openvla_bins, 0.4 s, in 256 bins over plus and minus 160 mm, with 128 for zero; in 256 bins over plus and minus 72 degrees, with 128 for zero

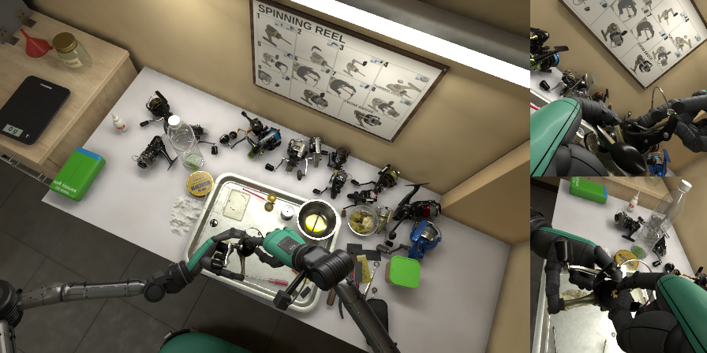R 11 196 813, -16 48 86, -65 -71 28, 0, tips 33 78 94, 29 110 121, 6 40 64, -10 38 59, -22 37 55. L -56 199 852, 99 16 0, -15 92 -35, 81, tips 15 3 125, 24 -93 125, 5 -95 125, -10 -43 55, -22 -42 51. Base. Camera 1039, 0 -36 -93

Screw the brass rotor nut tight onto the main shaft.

129 128 128 128 128 128 0 128 128 128 127 128 129 128 128 128 128 128 128 128 128 128 128 128 128 128 128 128 177 128 128 128 128 128 128 128 128 128 128 128 128 128 128 128 128 128 128
